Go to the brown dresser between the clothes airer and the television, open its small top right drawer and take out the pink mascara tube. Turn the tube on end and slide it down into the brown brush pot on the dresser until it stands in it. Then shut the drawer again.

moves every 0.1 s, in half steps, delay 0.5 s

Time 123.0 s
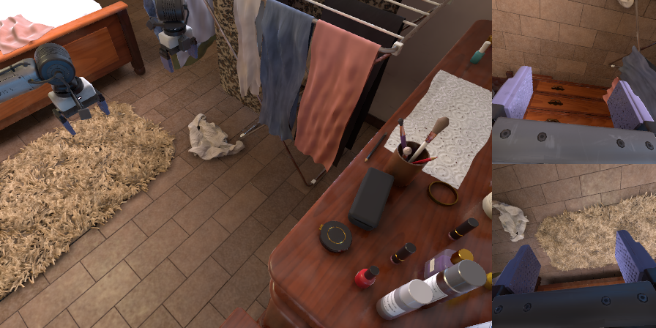C554 R394650396500600500433500426094e321609360 L450651465500600500567500574094e436611545

hold
B502500500
B508500500
B517500500
B527500500
B536500500
B543500500
B550500500
B556501500
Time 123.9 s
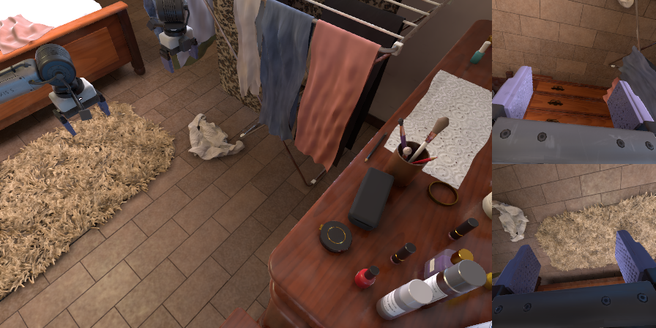C554 R396651394500600500433500426094e324609358 L452652464500600500567500574094e439611543

B562501500
B566500500
B569500501
B572500501
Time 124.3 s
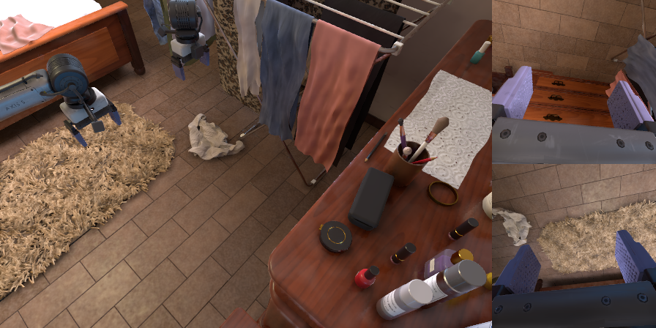C554 R409650382500600500433500426094e336609346 L465651452500600500567500574094e451611532

B574500500
B574500500
B573501500
B571501500
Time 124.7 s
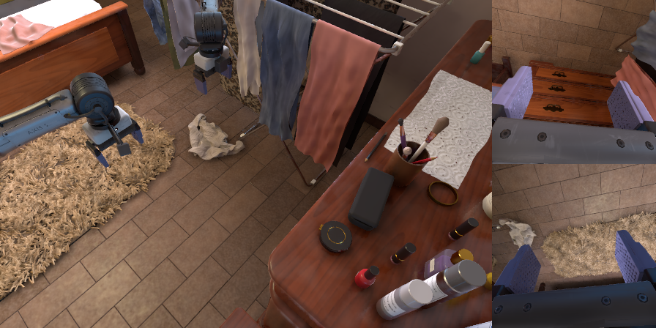C554 R429650364500600500433500426094e356609328 L485651434500600500567500574094e471611514

B568500500
B564499500
B559500500
B553501500
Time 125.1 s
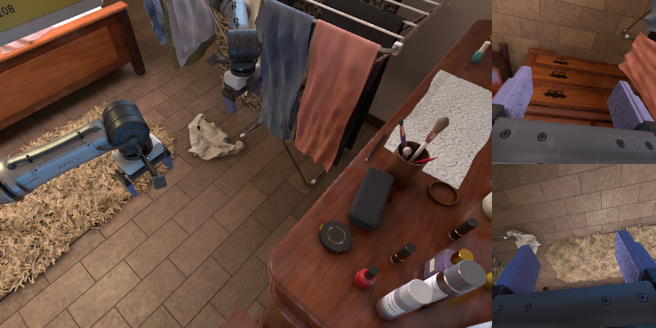C554 R452650344500600500433500426094e379609308 L508651413500600500567500574094e494611494

B546500501
B539500501
B530500500
B522500500
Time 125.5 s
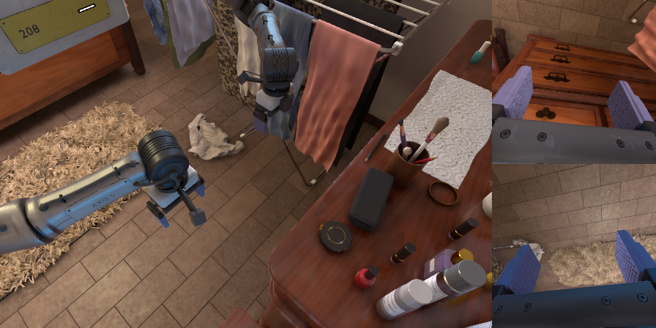C554 R472650325500600500433500426094e399609290 L528651395500600500567500574094e514611476

B513500500
hold
hold
hold
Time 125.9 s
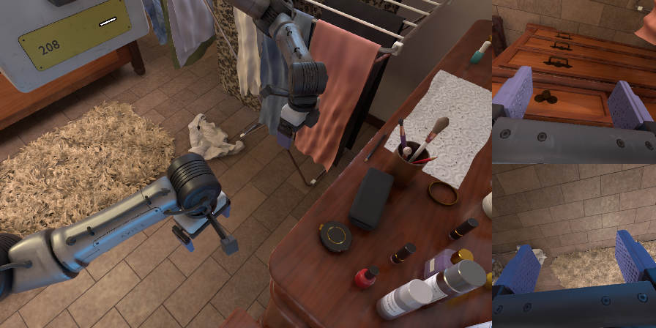C554 R485650314500600500433500426094e412609278 L541651384500600500567500574094e527611464

hold
hold
hold
hold
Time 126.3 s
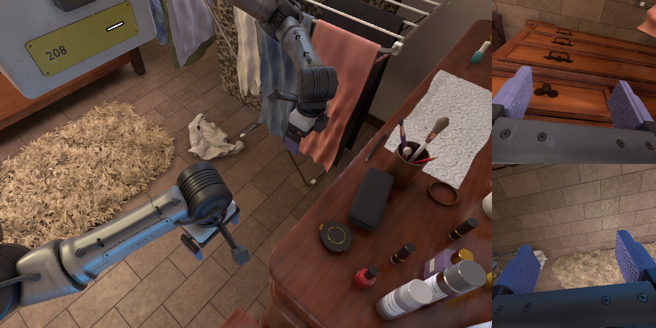C554 R488650312500600500433500426094e414609276 L543651382500600500567500574094e529611462

R486498499 L497514490506496490466
R471494497 L497526477512492480500
R452492496 L494538464517488468500
R444490496 L494544460518484461500
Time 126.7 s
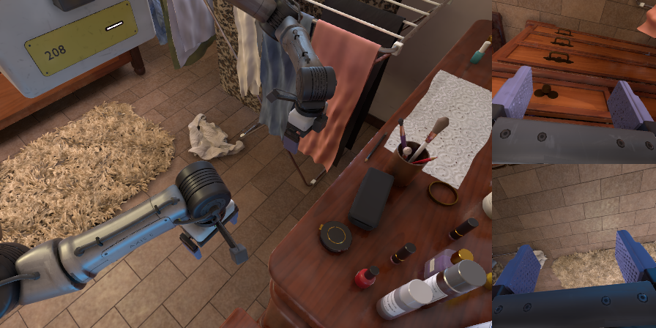C554 R488650312500600500433500426094e414609276 L543651382500600500567500574094e529611462

R440490498 L495544462513484452500
R442490497 L496538463508486448500
R451492497 L497532470501490447500
R462494498 L501528472496494446500
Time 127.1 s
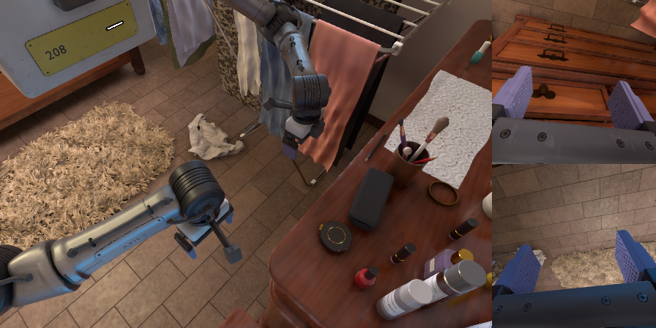C554 R481649312500600500433500426094e410609274 L542657377516598509560483578084e528615456

R479496500 L505524479489500447500
L506520481483504448500
R500500500 L508520485476510452500
L510520485472516456500e492504518
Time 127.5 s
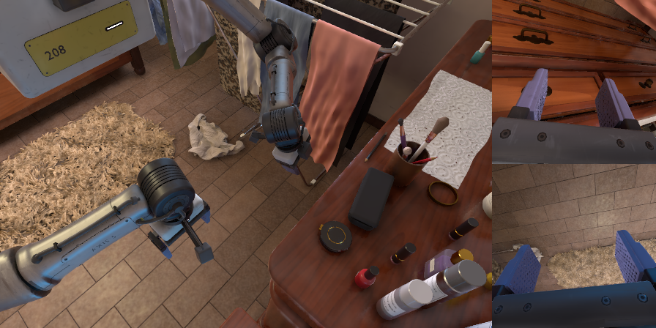C554 R470647312500600500433500426094e400609271 L541664370545588516544462581060e524622445

L514522488468522465500e498496530
L516522487465528473500e499492537
L518524488464532483500e500488543
L518528488461536491500e506484545
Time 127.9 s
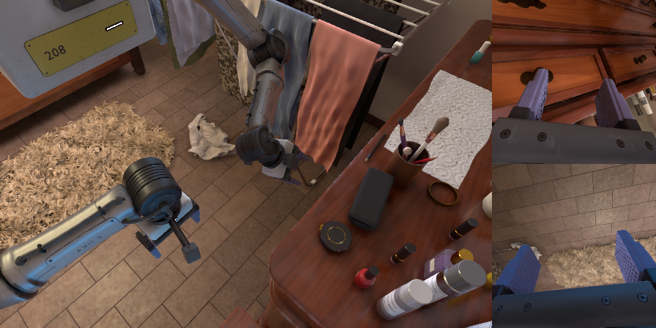C554 R468647312500600500433500426094e398609270 L542669366574567506531458585060e520626443

L518530488462540502500
L517530489465540507500
L515524490473532510500
L510518493481524510500
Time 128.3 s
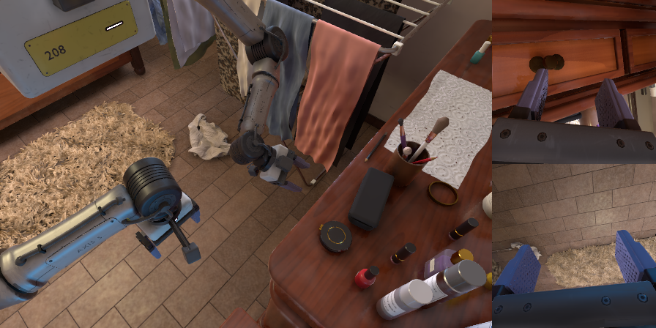C554 R468647312500600500433500426094e398609270 L546674363584547473542476587060e520625450

L506510494489514506500
L502504499496506502500
hold
hold
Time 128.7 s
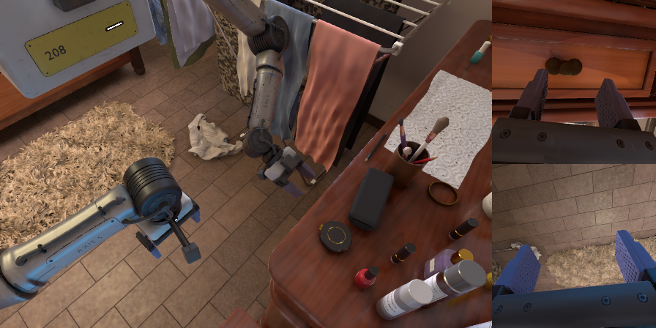C554 R468647312500600500433500426094e398609270 L549680361573542445562495578060e521622458

L512502489500500500480
L523506479
L532508467
L536508462e509504461
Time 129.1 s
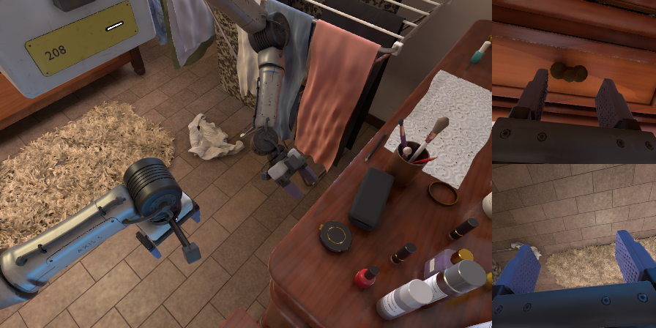C554 R468647312500600500433500426094e398609270 L549681360568541439567500574060e522621459

L535506463e510502460
L530504472e508500468
L521502480
L516500487
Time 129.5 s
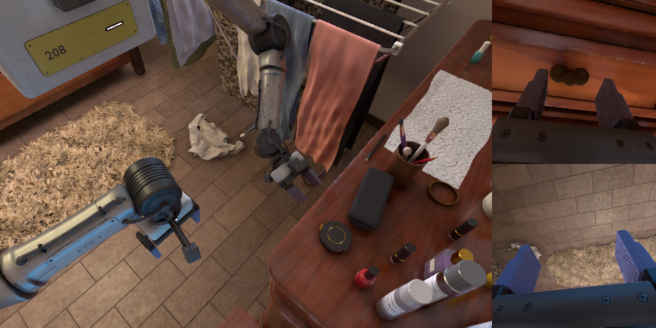C554 R468647312500600500433500426094e398609270 L553682356568541439567500574060e522622455

L508502493
hold
L500500500
L500500500500500500460
